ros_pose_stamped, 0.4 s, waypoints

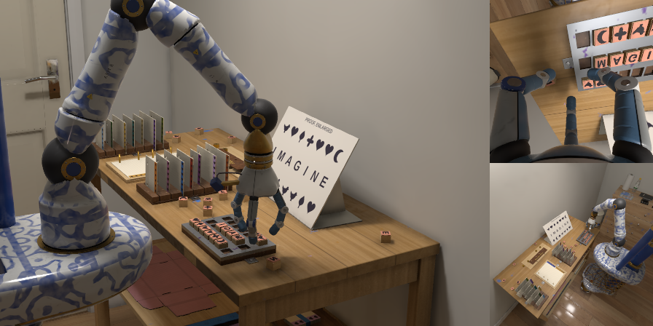R 406 -155 68, 0 3 -100, 65 76 2, 57, tips 0 -36 146, 32 18 146, -31 18 147. Base. Camera -287 -1390 679, 45 84 -31, 88 -47 0
pose: {position: {x: 0.4057, y: -0.1546, z: 0.0684}, orientation: {x: -0.344, y: -0.939, z: -0.014, w: 0.007}}
gripper: {position: 0.0565}
thumb: {thumb_x: 0.0000, thumb_y: -0.0362, thumb_z: 0.1462}
index: {index_x: 0.0316, index_y: 0.0181, index_z: 0.1462}
middle: {middle_x: -0.0315, middle_y: 0.0179, middle_z: 0.1465}
base: {forward: 0.0000, left: 0.0000, turn_left: 0.000}

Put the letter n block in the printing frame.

pose: {position: {x: 0.4149, y: -0.2014, z: 0.0559}, orientation: {x: -0.600, y: -0.800, z: -0.001, w: 0.006}}
gripper: {position: 0.0567}
thumb: {thumb_x: 0.0000, thumb_y: -0.0363, thumb_z: 0.1462}
index: {index_x: 0.0318, index_y: 0.0182, index_z: 0.1462}
middle: {middle_x: -0.0316, middle_y: 0.0179, middle_z: 0.1465}
